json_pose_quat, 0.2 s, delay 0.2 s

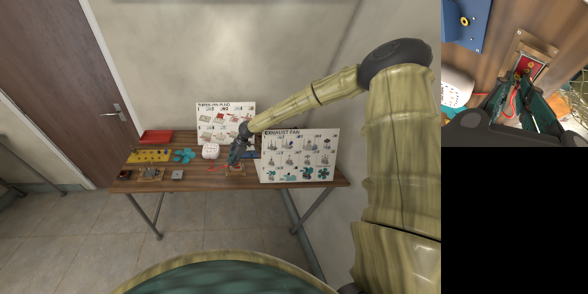R 726 -129 71, -2 28 -96, -100 -10 0, 17. Camera 134 -8 708, 75 -7 -66, -9 -100 0
{"arm": {"position": [0.726, -0.129, 0.071], "rotation": [0.098, -0.734, 0.664, 0.106], "gripper": 0.017}}

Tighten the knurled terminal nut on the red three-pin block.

{"arm": {"position": [0.717, -0.134, 0.073], "rotation": [0.054, -0.923, 0.358, 0.133]}}
